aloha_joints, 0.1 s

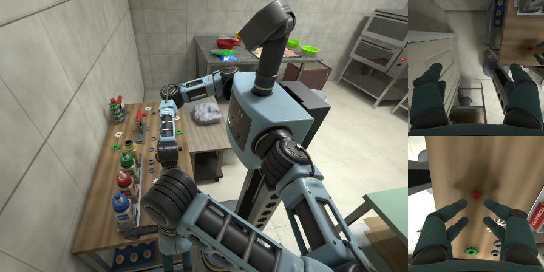R joints 73 13 -96 99 72 -83 80, 368 32 917, 0 0 -100, 99 14 0, 27, tips 19 -22 131, 19 22 131, -19 22 131, -19 -22 131. L joints 106 86 -88 125 -79 104 -50, 362 342 1140, 0 0 -100, 0 -100 0, 112, tips 19 66 131, 19 -66 131, -19 -66 131, -19 66 131. Torso joints 782. Base. Camera 350 501 1628, -17 -73 -66, -98 18 5
[1.844, 1.499, -1.538, 2.174, -1.379, 1.810, -0.874, 1.00, 0.019, 0.066, 0.131, 0.019, -0.066, 0.131, -0.019, -0.066, 0.131, -0.019, 0.066, 0.131, 1.267, 0.222, -1.682, 1.725, 1.249, -1.444, 1.398, 0.24, 0.019, -0.022, 0.131, 0.019, 0.022, 0.131, -0.019, 0.022, 0.131, -0.019, -0.022, 0.131, 0.782, 0.000, 0.000, 0.000]

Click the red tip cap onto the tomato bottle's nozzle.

[1.844, 1.500, -1.538, 2.174, -1.379, 1.810, -0.874, 1.00, 0.019, 0.066, 0.131, 0.019, -0.066, 0.131, -0.019, -0.066, 0.131, -0.019, 0.066, 0.131, 1.260, 0.215, -1.688, 1.713, 1.242, -1.436, 1.396, 0.24, 0.019, -0.022, 0.131, 0.019, 0.022, 0.131, -0.019, 0.022, 0.131, -0.019, -0.022, 0.131, 0.782, 0.000, 0.000, 0.000]
